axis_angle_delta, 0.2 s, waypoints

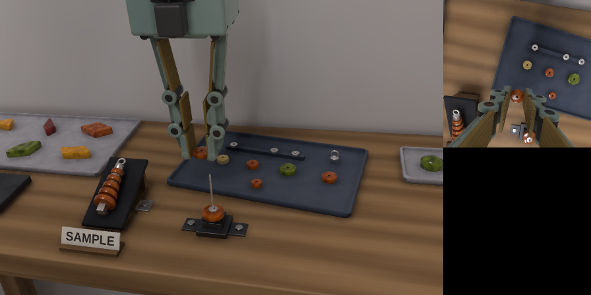R 695 -341 924, 1 0 -100, 0 -100 0, 24. Camera 129 -532 1256, 83 24 -50, 23 -97 -7

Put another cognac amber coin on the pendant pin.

position: -3.8 -1.6 3.1; rotation: 0.44 0.90 -0.02 0.6; gripper: 2.1
